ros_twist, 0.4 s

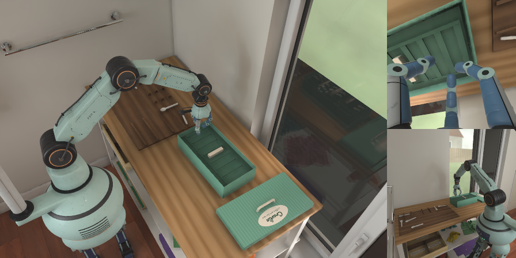R -65 -611 145, 0 -1 -100, 69 -72 1, 31, tips 0 -40 146, 13 8 146, -14 8 146. Base. Camera -956 -32 1274, 58 -35 -73, -52 -85 0

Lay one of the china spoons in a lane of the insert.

twist: {linear: {x: 0.225, y: 0.003, z: -0.060}, angular: {x: 0.01, y: -0.01, z: -1.72}}
gripper: {position: 0.031}
thumb: {thumb_x: 0.000, thumb_y: 0.000, thumb_z: 0.000}
index: {index_x: 0.000, index_y: 0.000, index_z: 0.000}
middle: {middle_x: 0.000, middle_y: 0.000, middle_z: 0.000}
cmd_vel: {linear: {x: 0.000, y: 0.000}, angular: {z: 0.000}}
